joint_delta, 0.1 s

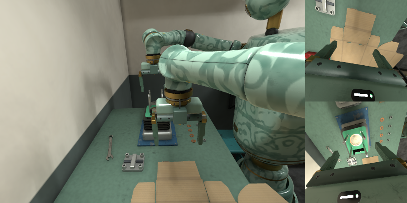R joints 118 11 -98 79 -106 109 -67, 517 -16 231, -1 0 -100, -99 -15 1, 110. L joints 132 68 -117 126 -111 103 -59, 398 300 183, 0 -1 -100, -99 -15 0, 110. Torso joints 281. Base. Camera 380 678 458, 20 -90 -38, -98 -19 -6

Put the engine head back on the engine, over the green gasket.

R519539494518507512472500 L500499500500500500501500 B500500500
